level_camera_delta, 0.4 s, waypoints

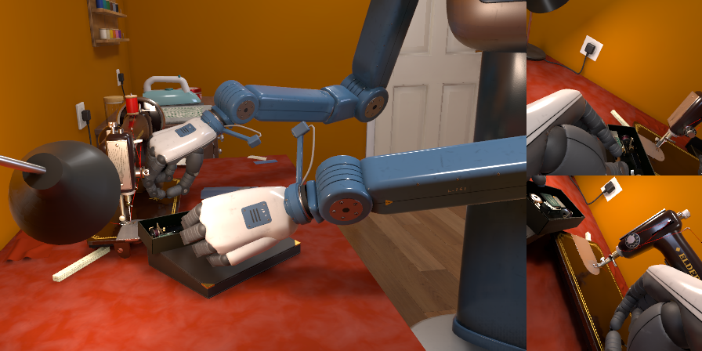R -238 354 1034, -37 92 13, -75 -22 -62, 0, tips 24 53 154, 26 78 157, 9 62 95, -14 59 85, -30 57 77. L -122 321 791, -54 45 72, 80 -1 61, 0, tips 21 -51 177, 22 -82 179, 9 -62 105, -14 -57 94, -30 -55 85. Camera 402, -1 28 96, 100 2 0

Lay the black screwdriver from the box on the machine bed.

R500506500t500503499i500497499m500500502r500500500l500500500 L500502500500500500503t498502499i499498501m500500499r500500499l500499500
